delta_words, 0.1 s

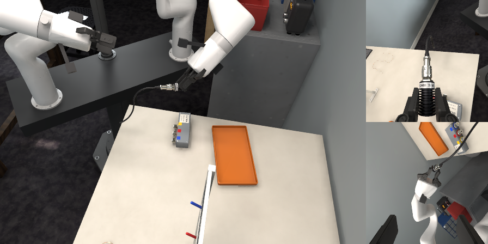R -192 507 697, 93 36 4, -31 72 63, 84. L 32 640 699, -66 61 -44, -20 42 88, 24. Camera 856, 3 77 64, 100 -4 0

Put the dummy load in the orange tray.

R left 5 up 26 near 1 tipnear 2 cw 4 tipleft 11 open 3 L right 37 down 23 near 13 tipaway 7 ccw 14 tipleft 2 close 24
